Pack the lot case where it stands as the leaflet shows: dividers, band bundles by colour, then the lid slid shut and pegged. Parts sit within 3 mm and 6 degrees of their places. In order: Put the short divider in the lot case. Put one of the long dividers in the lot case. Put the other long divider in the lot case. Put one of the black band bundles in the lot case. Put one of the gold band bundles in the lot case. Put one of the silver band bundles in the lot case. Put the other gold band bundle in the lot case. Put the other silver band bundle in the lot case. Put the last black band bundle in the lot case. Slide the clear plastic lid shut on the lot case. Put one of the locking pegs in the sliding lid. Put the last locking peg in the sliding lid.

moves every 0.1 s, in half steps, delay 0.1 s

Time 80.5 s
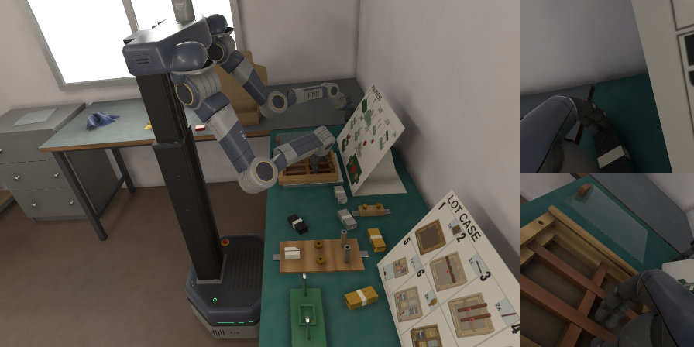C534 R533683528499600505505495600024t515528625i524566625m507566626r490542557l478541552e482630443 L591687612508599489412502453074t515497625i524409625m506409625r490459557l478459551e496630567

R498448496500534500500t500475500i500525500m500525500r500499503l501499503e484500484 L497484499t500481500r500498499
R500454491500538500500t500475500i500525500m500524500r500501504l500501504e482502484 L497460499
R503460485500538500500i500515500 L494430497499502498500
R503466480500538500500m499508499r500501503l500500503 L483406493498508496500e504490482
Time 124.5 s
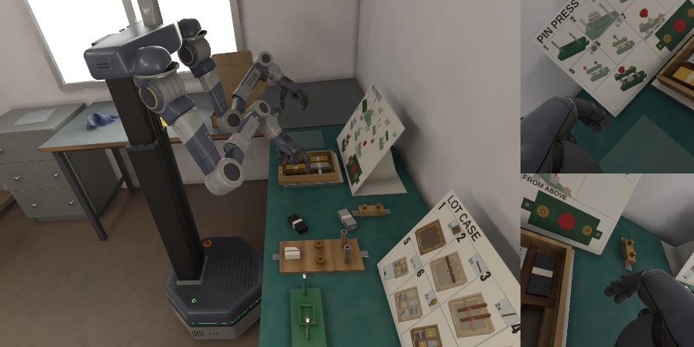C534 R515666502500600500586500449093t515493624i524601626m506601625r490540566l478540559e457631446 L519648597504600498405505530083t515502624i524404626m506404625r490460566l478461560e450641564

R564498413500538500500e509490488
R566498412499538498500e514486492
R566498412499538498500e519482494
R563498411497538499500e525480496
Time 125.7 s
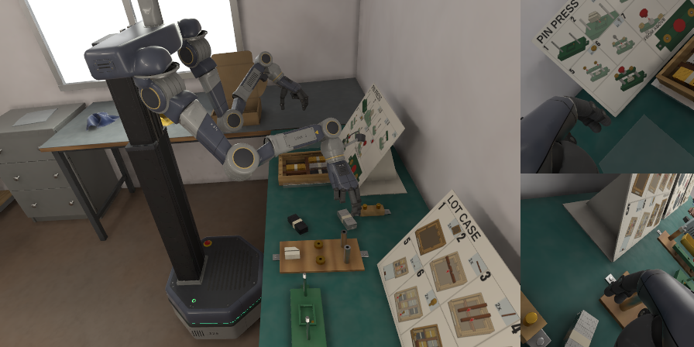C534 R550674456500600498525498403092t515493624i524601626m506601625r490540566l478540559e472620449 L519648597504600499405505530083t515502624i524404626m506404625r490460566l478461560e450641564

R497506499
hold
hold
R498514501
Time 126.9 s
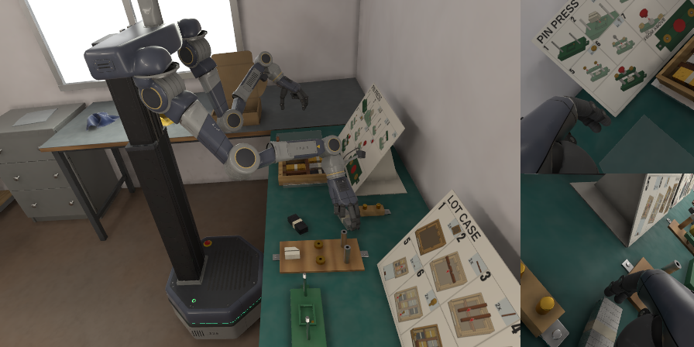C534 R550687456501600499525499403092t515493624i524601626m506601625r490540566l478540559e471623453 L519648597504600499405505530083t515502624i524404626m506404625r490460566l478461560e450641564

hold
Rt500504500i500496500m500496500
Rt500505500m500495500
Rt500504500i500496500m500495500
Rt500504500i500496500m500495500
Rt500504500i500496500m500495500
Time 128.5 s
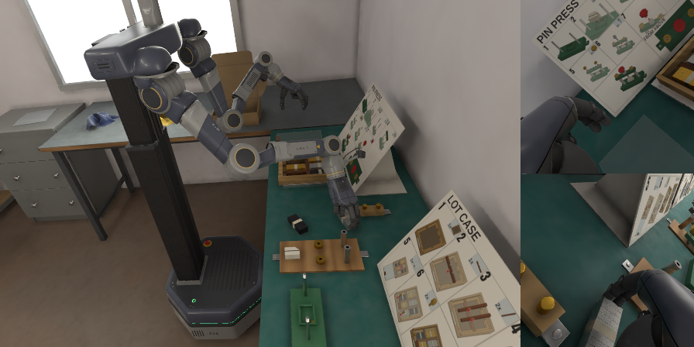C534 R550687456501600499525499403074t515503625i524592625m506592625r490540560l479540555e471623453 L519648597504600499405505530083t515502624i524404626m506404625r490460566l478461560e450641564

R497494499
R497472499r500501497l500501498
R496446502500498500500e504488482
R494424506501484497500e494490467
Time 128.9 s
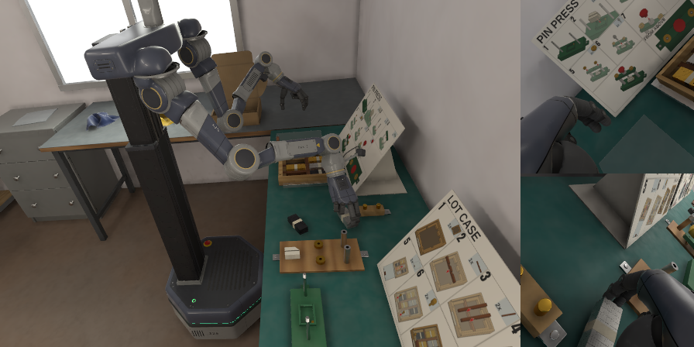C534 R550682456500600499526499403074t515503625i523592625m506592625r490541557l478541552e471622450 L519648597504600499405505530083t515502624i524404626m506404625r490460566l478461560e450641564

R490416515503470496500r500501499l500501498e480496459
R479426529504464498500e475502466
R471446547504464498500e476506477
R463470566504464498500t500520499i500490501r499502499e474514487
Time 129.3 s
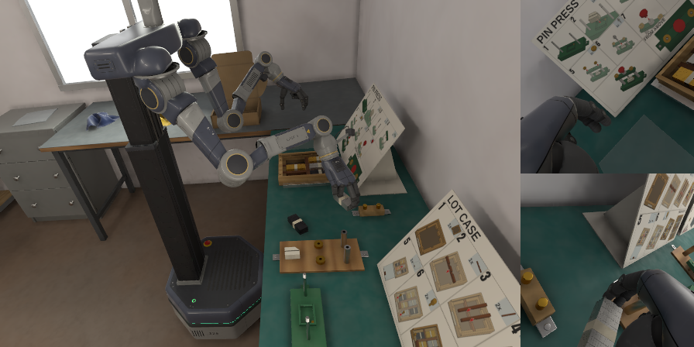C534 R546667462503600502549500413074t515503625i523592625m506592625r490542556l478542551e465623443 L519648597504600499405505530083t515502624i524404626m506404625r490460566l478461560e450641564

R457484580504464498500e475518495
R452494588504464500500e476520502
R451496590504462500500e480518504
R449498591506462499500e483516507
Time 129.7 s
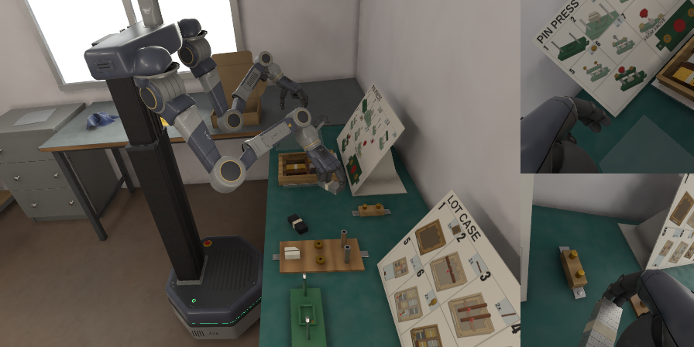C534 R537666481503600505571502430074t515503624i524592626m506592625r490543556l478542550e460627443 L519648597504600499405505530083t515502624i524404626m506404625r490460566l478461560e450641564

R449498591506464499500e489514508
R451498590504464500500e492510511
R451496590505464502500e498508513
R451496590505464502500e502506512
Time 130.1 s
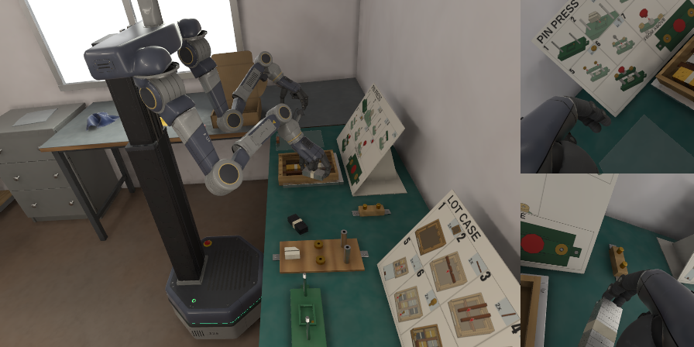C534 R526666501501600510588504452074t515503624i524592626m506592625r490543556l478542550e457630445 L519648597504600499405505530083t515502624i524404626m506404625r490460566l478461560e450641564

R451500590505462502500e505506513
R456510578505464502500e501506511
R463522566505464502500e496506505
R474538548505466502500e489506497
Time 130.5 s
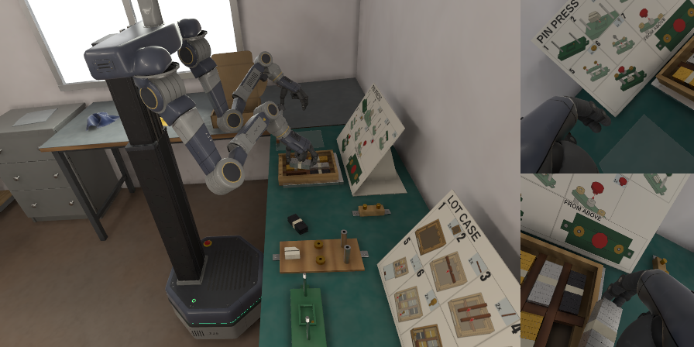C534 R516668518496599513597506478074t515503624i524592626m506592625r490543556l478542550e458631447 L519648597504600498405505530083t515502624i524404626m506404625r490460566l478461560e450641564

R483550532505470502500e484506491
R490548515504478500500e484504491
R496536505502488499500
R498518501
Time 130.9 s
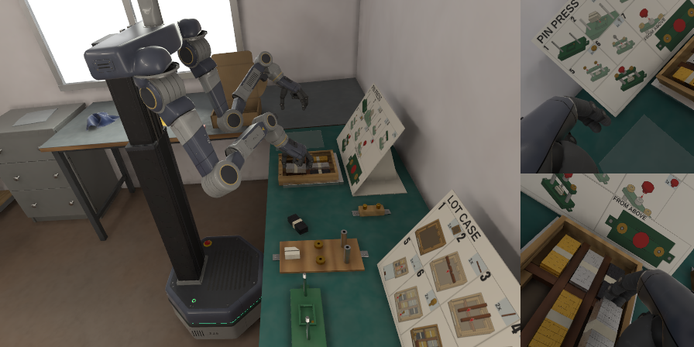C534 R514679523494599514600507495074t515503624i524592626m506592625r490543556l478542550e454632446 L519648597504600499405505530083t515502624i524404626m506404625r490460566l478461560e450641564

hold
Rt502521499m499489499
hold
R499498498
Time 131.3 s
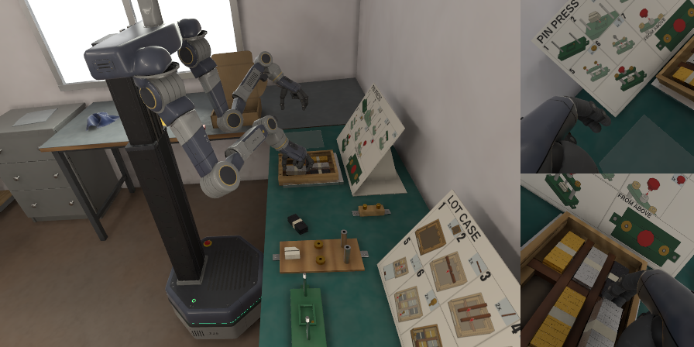C534 R514680523494599514600507496074t515503624i524592626m506592625r490543556l478542550e454633446 L519648597504600498405505530083t515502624i524404626m506404625r490460566l478461560e450641564

R498506496
R496512497
R496508497499500498500
R497502495
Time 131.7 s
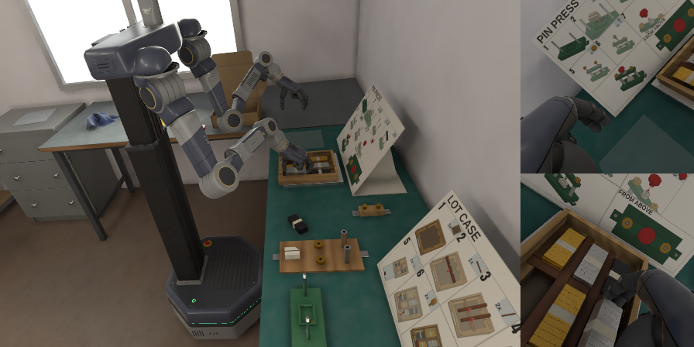C534 R514682522494599514600507495074t516503624i524592626m506592625r490543556l478542550e453633446 L519648597504600499405505530083t515502624i524404626m506404625r490460566l478461560e450641564

R499502498493500499500
R499504503487498500500
R500504504485498501500
R503502505487500500500
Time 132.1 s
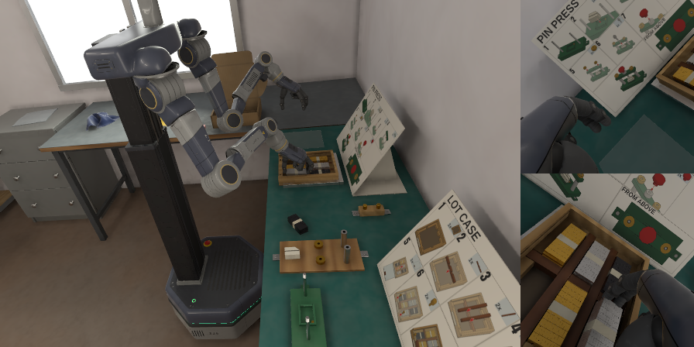C534 R514683522494600506600507496074t516503624i524592626m506592625r490543556l478542550e456633448 L519648597504600499405505530083t515502624i524404626m506404625r490460566l478461560e450641564

R498504505489500492500t500521499
R495506503492500489500
R494504501495500491500
hold
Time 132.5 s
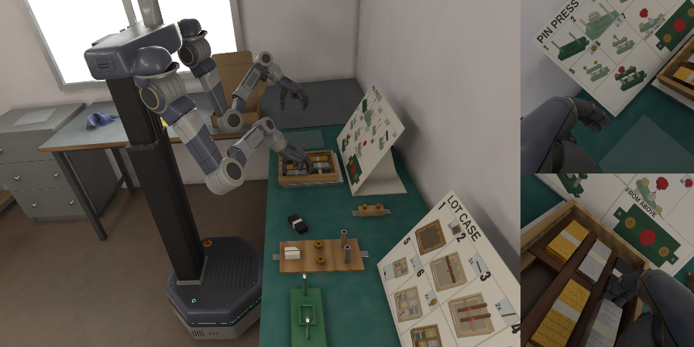C534 R514685523499600500600501496074t516503624i524592626m506592625r490543556l478542550e457633451 L519648597504600499405505530083t515502624i524404626m506404625r490460566l478461560e450641564

hold
hold
R498498501502500499500t500510500i500495500m500494499
Rt499500500i500499500m500499500
R497496499t500499500i500502500m500502500
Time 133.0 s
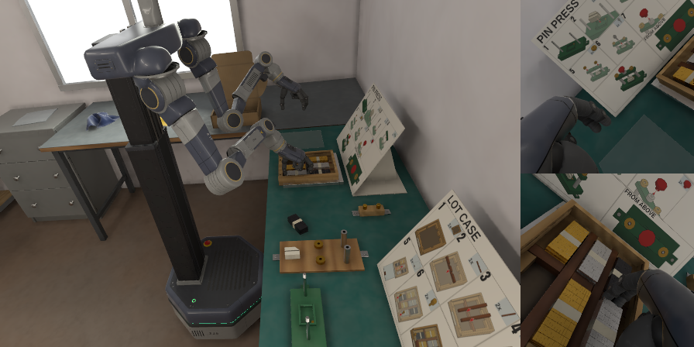C534 R514685523500600501600500496075t515502624i524592626m506592625r490543556l478542550e457633451 L519648597504600498405505530083t515502624i524404626m506404625r490460566l478461560e450641564

R497490499t500498500i500503500m500503500
R497472499498500501500t500497500i500504500m500504500e515490499
R498450496498504501500t500496500i500502500r500499501l500499501e520488498
R497432486500518500500r500499502l501497503e515490503
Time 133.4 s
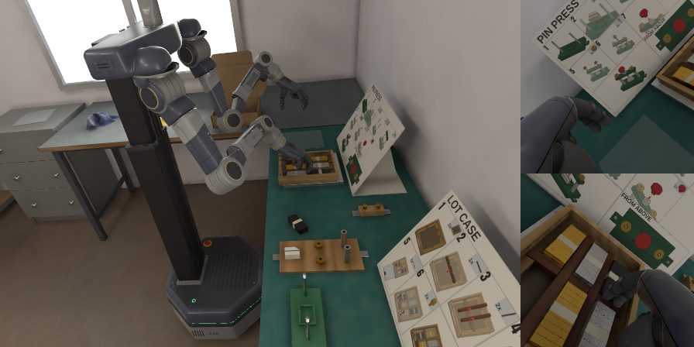C534 R514679523500600500600500494083t515498624i524596626m506596625r490543556l478542551e459632450 L519648597504600499405505530083t515502624i524404626m506404625r490460566l478461560e450641564

R495426471500530500500t500499500r500498506l500499504e512496505
R494440447499536498500r500499504l500499503e498500496
R491462425499538498500r500499507l501499505e480506484
R491482405500540500500r500499505l501499504e461508471
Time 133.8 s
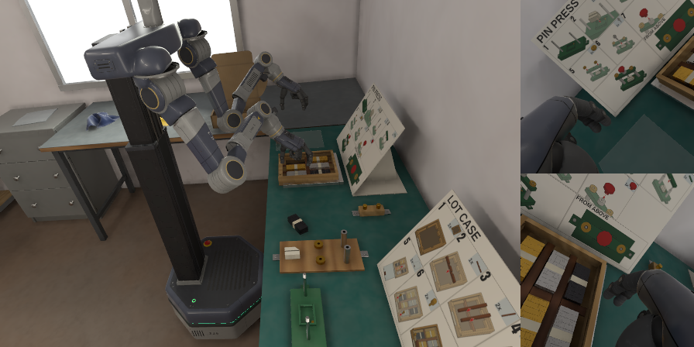C534 R513666512501600500595499470084t515497624i524596626m506596625r490541562l478539556e457632449 L519648597504600498405505530083t515502624i524404626m506404625r490460566l478461560e450641564

R489494392500540500500r500499503l501500504e449510464
R489500388498538501500r500500501e444508464
R490500389498538501500r500500501e446506468
R490500389498538501500e447502470
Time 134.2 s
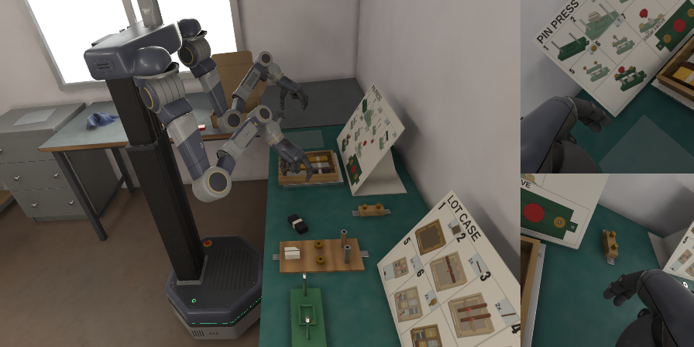C534 R512666488501600500582500443084t515497624i524596626m506596625r490540566l479539559e445634441 L519648597504600498405505530083t515502624i524404626m506404625r490460566l478461560e450641564

R490500389497538499500e451500472
R489500392497538499500m501500500e455500476
R488502395500538500500e461500483
R491518412500536500500e467502493
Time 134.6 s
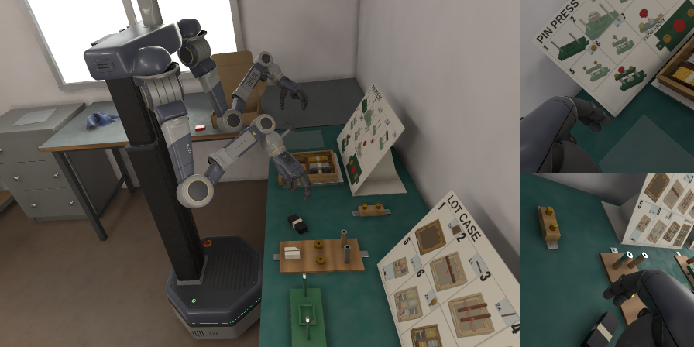C534 R510666464501600500563499422084t515497624i524596626m506596625r490540566l479539559e435634435 L519648597504600498405505530083t515502624i524404626m506404625r490460566l478461560e450641564

R494532435497534499500
R496538463497524499500
R498536488498514501500
R498522496
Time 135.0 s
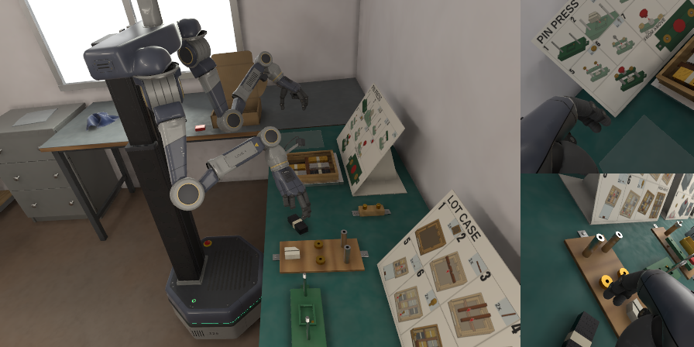C534 R509674455501600499547499412084t515497624i524596626m507596625r490540566l479539559e431636437 L519648597504600499405505530083t515502624i524404626m506404625r490460566l478461560e450641564

hold
hold
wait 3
R499500503
hold
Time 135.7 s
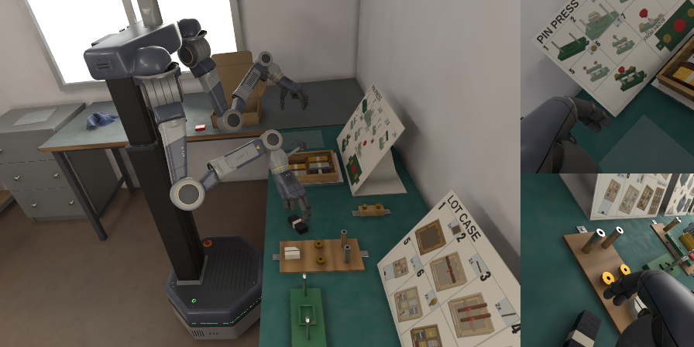C534 R509675455500600498547498412084t515497624i524596626m507596625r490540566l479539559e431636437 L519648597504600499405505530083t515502624i524404626m506404625r490460566l478461560e450641564

hold
R496498502
hold
R498500501t500496500i500504500m500504500
R498514501i500505500m500505500
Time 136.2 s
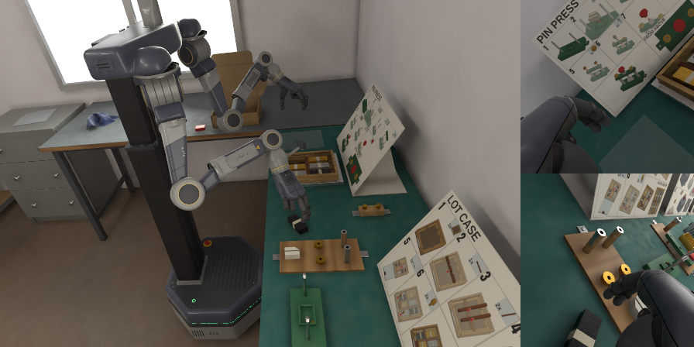C534 R509675455500600498547498412086t515496624i524597626m507597625r490540566l479539559e431636437 L519648597504600499405505530083t515502624i524404626m506404625r490460566l478461560e450641564

R496530502
R496542500e490504503
R496546502e490504503
R496538502e494504506
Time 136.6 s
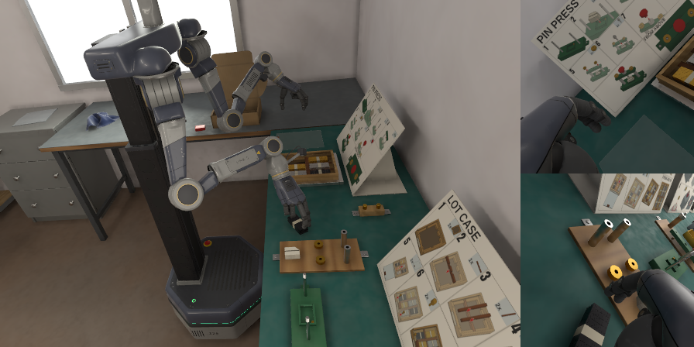C534 R509683455500600498547498412093t515493624i524601626m507601625r490540566l479539559e429637438 L519648597504600499405505530083t515502624i524404626m506404625r490460566l478461560e450641564

R498526501e496502505
R498512501e498502501
R497504499
hold
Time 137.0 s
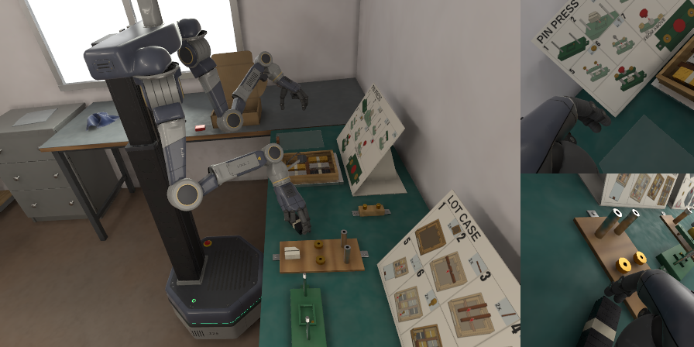C534 R509687455500600498547498412093t515493624i524601626m507601625r490540566l479539559e428638439 L519648597504600499405505530083t515502624i524404626m506404625r490460566l478461560e450641564

R498498501
Rt500505500i500496500m500496500
Rt500506500m500495500
Rt500505500i500496500m500495500
Rt500505500i500497500m500495500
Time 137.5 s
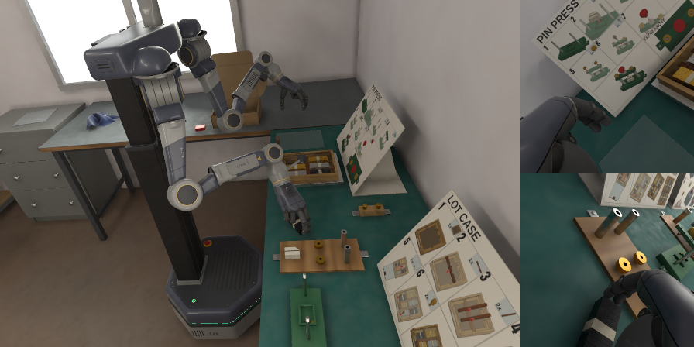C534 R509687455500600498547498412084t515498624i524597626m507597625r490540566l479539559e428638439 L519648597504600499405505530083t515502624i524404626m506404625r490460566l478461560e450641564

Rt500506500i500496500m500495500
Rt500506500m500495500
Rt500502500i500500499m499500500
Rt500508500i500498500m500496500r500500499l500500499
Rt500516501i499494501m500492500r500500497l500500497
Rt501522499i499490501m500489499
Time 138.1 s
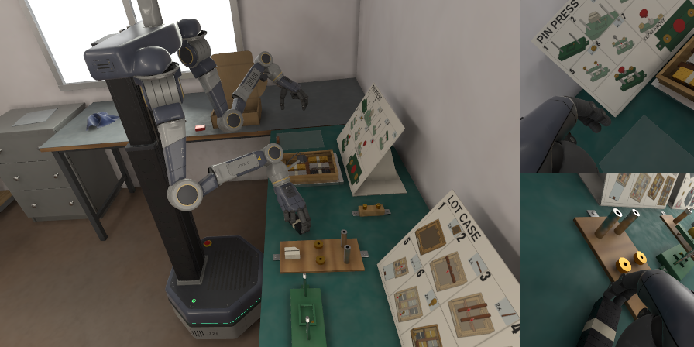C534 R509687455500600498547498412076t515503624i524594625m506594625r490540565l479539559e428638439 L519648597504600499405505530083t515502624i524404626m506404625r490460566l478461560e450641564

Rr500500497l501501497
Rt501521499i499490501m500488499r500500497
Rl501501498
Rr500500497l500500498
hold
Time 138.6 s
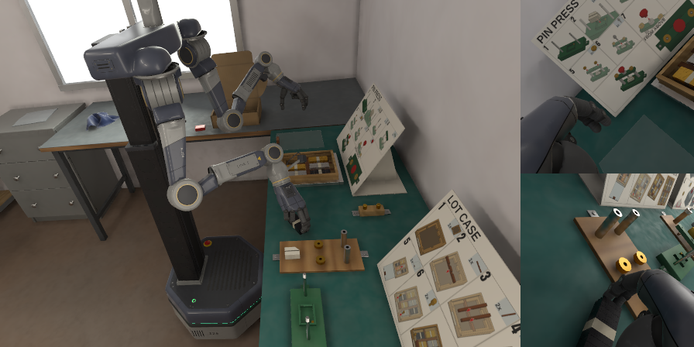C534 R509687455500600498547498412074t515504624i524593626m507593625r490540560l479540554e428638439 L519648597504600499405505530083t515502624i524404626m506404625r490460566l478461560e450641564

R498494501r500501497l500500498 L498500501500502500500t500496500i500503500m500504500
R500474500 L494502501500510500500t500489500i500511500m500512500
R498446501501498497500 L490504503501522502500t500489500m500512500
R497418511503486496500r500501498l500501499e510484481 L488508504501530502500t500489500i500510500m500512500
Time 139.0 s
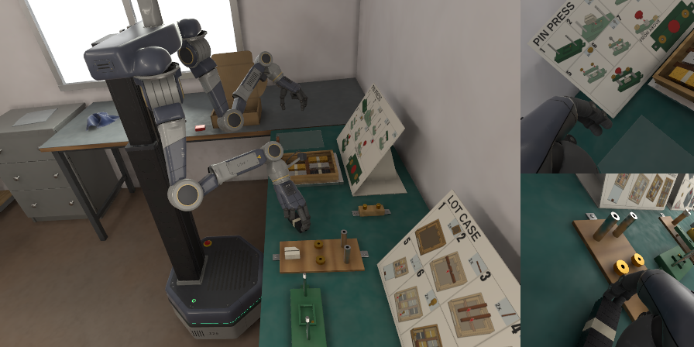C534 R509682455501600499547498412074t515504624i523593626m507593625r490541558l479540552e428637438 L518648597504600499407504538064t515493625i524414626m506414625r490460566l478461560e451641565

R499404528504474498500e515480474 L486510503501536502500t500490500i500511500m500512500
R502422558504468500500e527486487 L484510504502538504500t500490500i500511500m500512500
R503452585504468500500t500521499r500501499l500501499e536496503 L486510503502538504500t500491500i500512500m500512500
R505478588504472498500e538502511 L488510504501532502500t500490500i500506500m500505500
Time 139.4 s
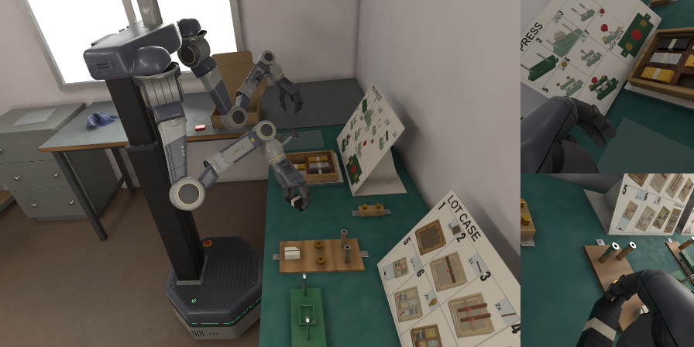C534 R510666467502600502565501424074t515504624i523593626m507593625r490542556l478542551e434634436 L515651597501600499421501562038t515481625i524427626m506429625r490460566l478461560e456640568

R504492580504478498500e534504516 L491506505501528502500t500491500i500507500m500505500e505504529
R503496576504480498500e534504520 L491504505503526501500t500498499i500504499m500503499e481516561
R503496580504480498500e536504524 L488506502503528501500t501492498i499508498m500507498r500500498l501499498e466522580
R503496585504478500500e542502527 L485510501501530502500t500497499i500502499m500501499r499500500l501500500e466516580
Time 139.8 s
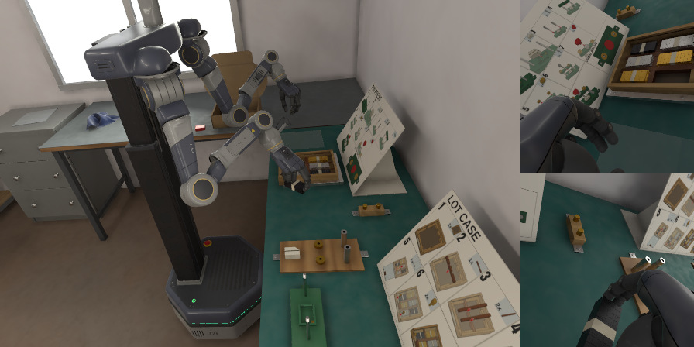C534 R511665484502600505577501436074t515504624i523593626m507593625r490542556l478542551e441635440 L513652598500600501436499577023t515473624i523435625m506435624r490460565l479461559e452643579

R504498591504476500500e546500530 L485510501501532502500t501492499i500503500m500502500r500500499l500500499e471508577
R507498596504476500500e550496534 L488510502501534502500t500504501i501497501m500498501r500500501l500500501e476502572
R508498603504474500500e555494538 L488510502503536501500t500499500i500501500m500501500l500499500e481496570
R507496605504472500500e557490542 L485510501503538501500t499504501i500498501m500498501l500500501e483492566
